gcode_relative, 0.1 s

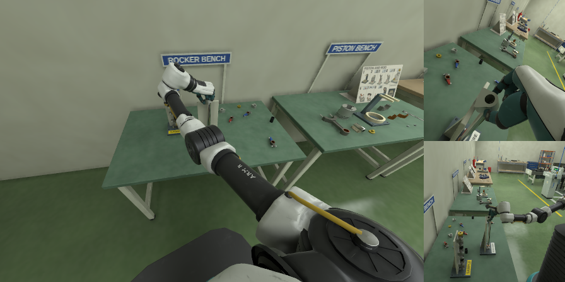R 669 -312 334, 18 -26 -95, -15 -96 24, 15, tips 15 25 125, 15 66 126, 7 44 67, -10 40 59, -21 40 54. Base. Head -26 44. Camera 87 -39 702, 62 -32 -72, -44 -90 2

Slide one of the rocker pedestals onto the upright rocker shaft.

G91 G1 X0.1 Y0.0 Z3.9 A0.0 B0.0 C0.0 S0.3
M100 (middle) 0.0 0.0 -1.3
M100 (little) -0.1 0.3 -1.0
